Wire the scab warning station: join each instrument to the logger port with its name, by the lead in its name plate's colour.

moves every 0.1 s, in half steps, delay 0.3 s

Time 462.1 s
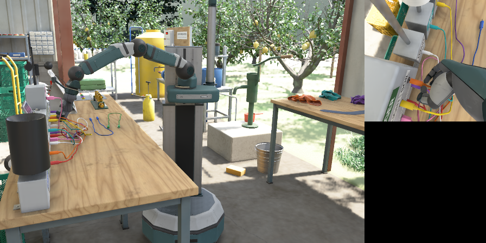C515 R354599619478563425486573566002t517534607i518558608m506543574e440517689

Rt500504498i500498498m500500499
Rt500505498i500498498m501500497
Rt500503499i500498499
Rm500500497
Rt500503499m500500497
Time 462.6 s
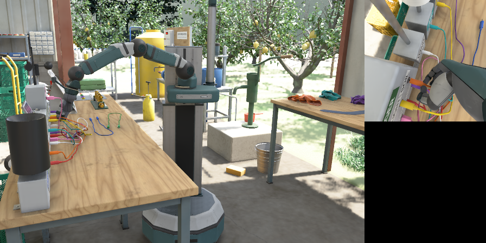C515 R354599619478563425486573566000t518534606i519554607m506543574e440517689

Ri500497499m500500497
Rm500500497
hold
Rt501504499m500501498
R499498502t501508496i501493496m500501499
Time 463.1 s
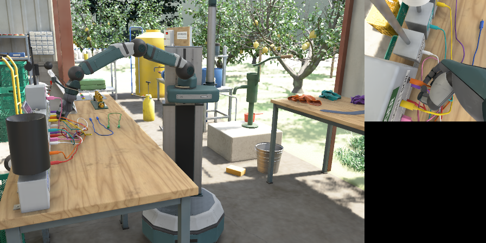C515 R354599619478563425486573566000t517534607i519554608m507543569e440517689

R497494501t502515492i503487492
R494492498t503521487i504482487m500500499
R489494495t503522485i504481486m500500498
R484494495t504524483i505479484m500500497
R482494495t505525482i506477481
R481492497t506525482i506476478m500501498
